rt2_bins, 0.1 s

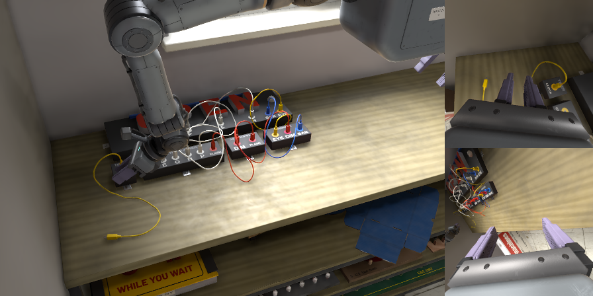R 209 -319 240, 13 51 -85, -18 -83 -53, 94. L 241 645 105, 28 69 -67, 93 -37 0, 25. Base. Camera -694 687 897, 74 -27 -62, -34 -94 0

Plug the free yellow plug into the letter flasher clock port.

0 128 128 128 128 128 128 0 114 132 117 129 128 131 188 128 128 128
